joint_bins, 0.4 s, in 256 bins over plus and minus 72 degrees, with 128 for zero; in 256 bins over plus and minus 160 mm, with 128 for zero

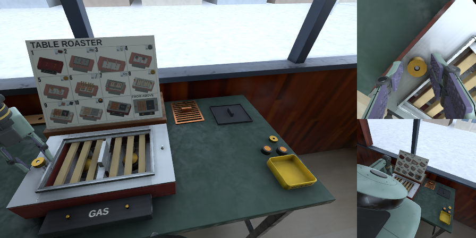R joints -98 104 72 101 -108 -104 130, 561 334 107, 0 -1 -100, 67 -74 1, 43. Torso joints 539. Base. Camera 239 -14 477, 75 -13 -65, -17 -99 0

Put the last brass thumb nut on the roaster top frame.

129 130 126 126 127 126 128 90 128 128 128 128
